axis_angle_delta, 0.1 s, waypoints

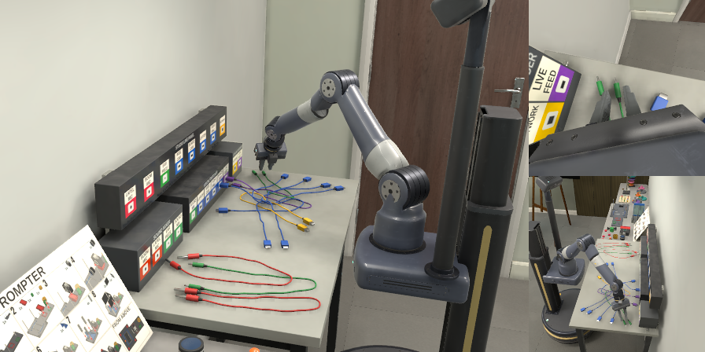R 566 -437 39, 29 -50 -82, -87 -50 0, 25. Base. Camera 92 1609 758, 21 -92 -34, -97 -24 3

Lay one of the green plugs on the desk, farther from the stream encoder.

position: 0.1 -0.5 -1.5; rotation: 0.08 0.25 0.97 0.2
base: 0.1 0.0 0.0
